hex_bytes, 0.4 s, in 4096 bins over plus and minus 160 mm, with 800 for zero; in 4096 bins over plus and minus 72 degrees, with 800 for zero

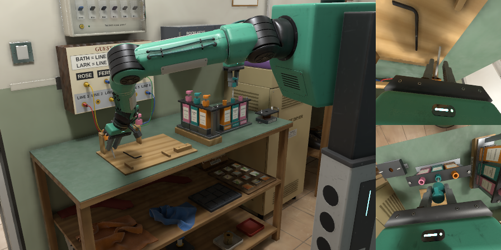R 224 355 1667, 0 100 0, -77 -1 -64, 31. L -333 537 1300, -42 88 23, -65 -11 -75, 24. Base. Camera 594, -1 32 95, 100 2 0

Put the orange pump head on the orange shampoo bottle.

8037F1A2C800800800CE58067FC85E7F2800803FFF800800800
